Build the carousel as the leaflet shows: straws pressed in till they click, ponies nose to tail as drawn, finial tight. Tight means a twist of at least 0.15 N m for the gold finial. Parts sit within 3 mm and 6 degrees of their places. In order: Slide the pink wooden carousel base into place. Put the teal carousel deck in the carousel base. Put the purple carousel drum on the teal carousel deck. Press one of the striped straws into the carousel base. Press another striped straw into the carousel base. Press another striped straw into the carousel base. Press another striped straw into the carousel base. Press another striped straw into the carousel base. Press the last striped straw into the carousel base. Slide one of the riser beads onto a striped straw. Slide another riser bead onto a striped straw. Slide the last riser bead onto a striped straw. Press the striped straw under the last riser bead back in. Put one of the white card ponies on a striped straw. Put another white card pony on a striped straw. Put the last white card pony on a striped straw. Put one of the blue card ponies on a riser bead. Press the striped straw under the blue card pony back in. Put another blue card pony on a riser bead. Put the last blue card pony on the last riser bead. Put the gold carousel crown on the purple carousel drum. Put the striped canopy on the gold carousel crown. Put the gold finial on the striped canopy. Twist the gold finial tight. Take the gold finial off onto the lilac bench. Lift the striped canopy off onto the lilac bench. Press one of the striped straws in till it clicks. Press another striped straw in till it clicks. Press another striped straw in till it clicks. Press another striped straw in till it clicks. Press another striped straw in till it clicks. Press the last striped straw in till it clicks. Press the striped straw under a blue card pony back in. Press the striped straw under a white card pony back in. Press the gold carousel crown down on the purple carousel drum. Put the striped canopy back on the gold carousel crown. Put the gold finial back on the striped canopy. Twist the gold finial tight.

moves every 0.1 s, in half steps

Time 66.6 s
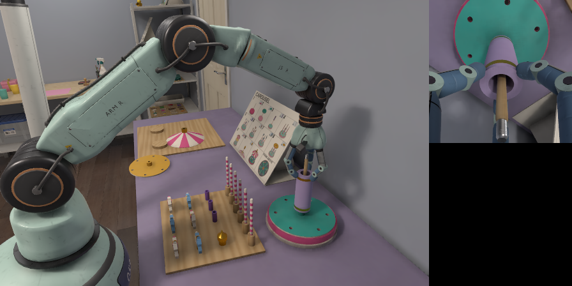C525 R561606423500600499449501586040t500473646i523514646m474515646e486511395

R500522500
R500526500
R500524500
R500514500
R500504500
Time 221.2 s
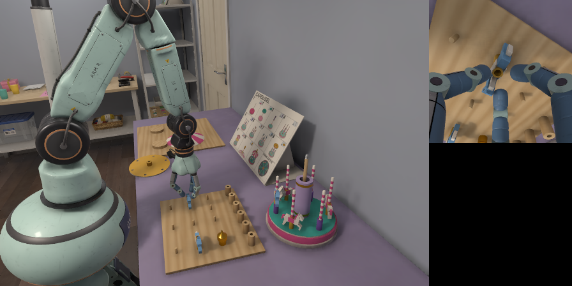C525 R472637448500600500597500523026t500479646i518511647m482510647e452489437

R500530500
R500514500
hold
hold
Rt500504501i495497500m505497500
hold
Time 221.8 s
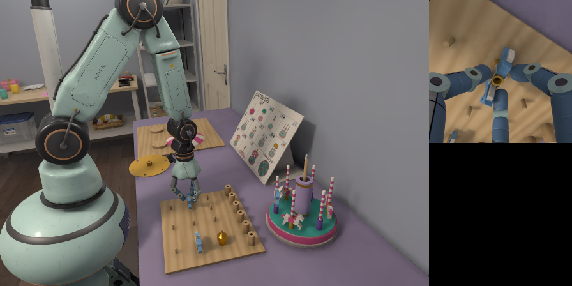C525 R472639448500600500597500523025t500480647i517510647m483510647e455492438

Rt500505500m505497500
Rt500501499i495497499m506497499
Ri495496499m501499499
Rt500503499i498498499m502498499
R500498500m501499499
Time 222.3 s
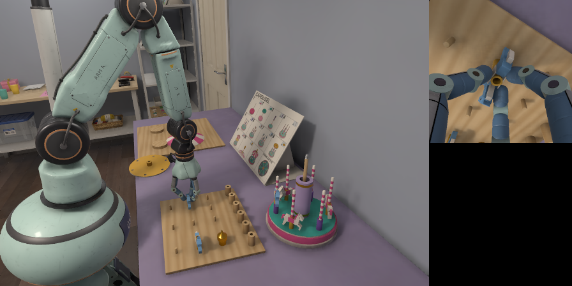C525 R472639448500600500597500523017t500481647i513508647m487508647e455492438

R500486500i500499499
R500472500
R504466500500502500500
R513468501500508500500
R538472504500520500500
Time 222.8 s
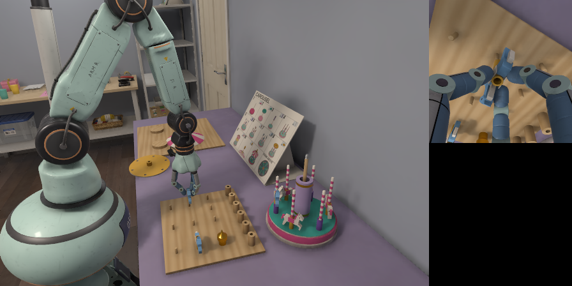C525 R473633448500600500598500520017t500482647i514509647m487508647e450487435

R565474506500532500500
R589468507500548500500
R603460510500562500500
R610454511499574498500
R611450509499578498500
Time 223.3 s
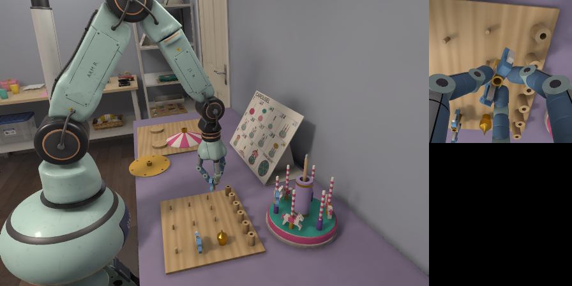C525 R497623450500600500596500471017t500482647i514509647m487508647e452488433

R609446507499580498500
R604446505502580499500
R600448502502580499500
R600448500499580498500
R599448499499580498500
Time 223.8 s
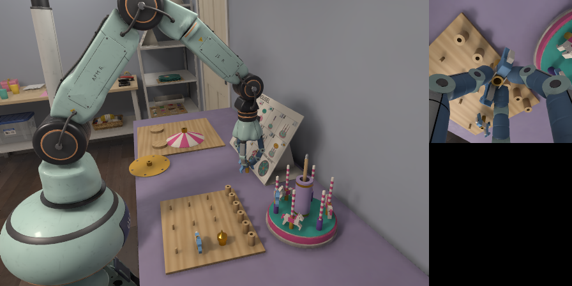C525 R522610451500600500557500418017t500482647i514509647m488508647e459493431

R601448493499582498500
R605452487500582500500
R607456482500580500500
R612466472499578498500
R612476463499574498500
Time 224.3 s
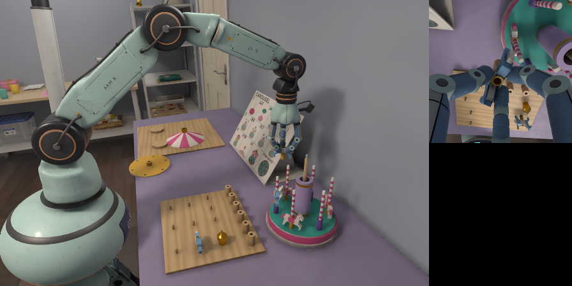C525 R553596447499600500478500402017t500482647i514509647m488508647e473507430

R600490459499562498500
R580502463499548498500
R555504476499532498500
R535504486499518498500
R517500495
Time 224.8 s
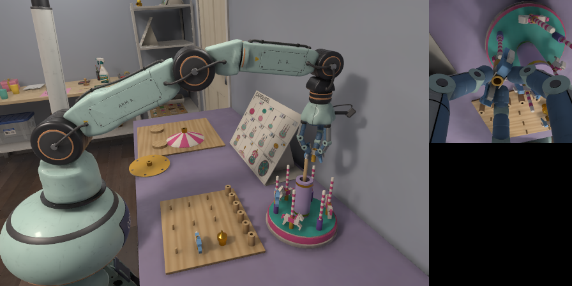C525 R572595439499600500442499418017t500482647i514509647m488508647e487530427

hold
hold
hold
R497502499502502499500
R497506497504502498500
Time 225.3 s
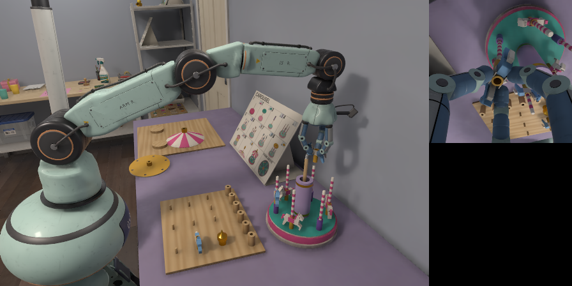C525 R573595439500600500441500419017t500482647i514509647m488508647e487530426

R497508497504500498500
R499510498
R500514500502500499500
R500520500
R500524500
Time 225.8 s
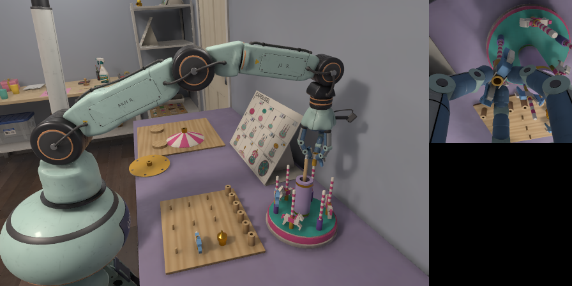C525 R572598439501600502441502420017t500482647i514509647m488508647e486528426

R500528500
R500532500
R500534500
R500536500
R500536500
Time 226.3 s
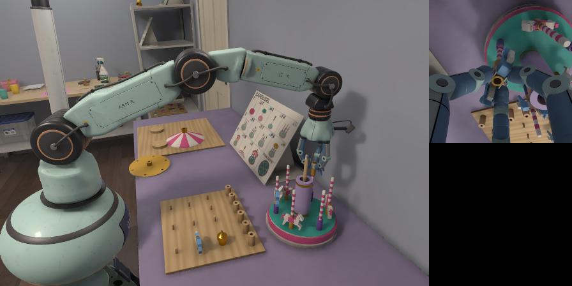C525 R572607439501600502441502420017t500482647i514509647m488508647e487530426

R500544500
R500548500
R500548500
R500542500
R500532500
